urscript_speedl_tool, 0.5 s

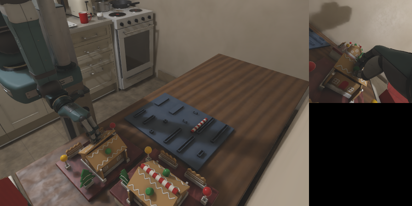R -195 479 439, 43 83 -36, 59 -56 -58, 9, tips 14 29 124, 24 55 125, 6 51 125. Base. Camera 1456, 0 61 79, 100 0 0

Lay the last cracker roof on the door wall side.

speedl(in_tool([-0.001, -0.012, 0.009, 0.00, 0.00, 0.00]), a=5)
rq_move(255)
set_thumb([-0.001, -0.014, 0.002])
set_index([0.002, 0.006, 0.001])
set_middle([0.000, 0.006, 0.003])
set_base([0.000, 0.000, 0.000])
